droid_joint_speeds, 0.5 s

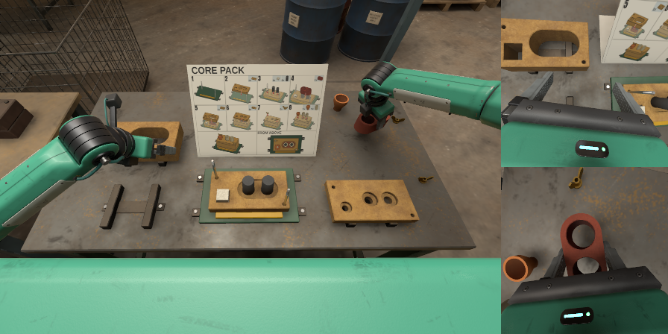R joints 83 44 -107 74 -115 72 106, 712 -437 75, 17 -37 -91, -91 -41 -1, 63. L joints 21 55 -31 134 -142 83 43, 507 270 174, 56 -10 -82, -17 -99 0, 110. Torso joints 743. Base. Head 0 57. Camera 125 0 670, 54 0 -84, 0 -100 0

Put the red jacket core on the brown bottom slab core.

[0.13, 0.23, -0.02, 0.60, -0.15, -0.06, -0.34, 0.52, 0.00, 0.00, 0.00, 0.00, 0.00, 0.00, 0.00, 0.00, 0.000, 0.000, 0.000, 0.000, 0.00, 0.00]
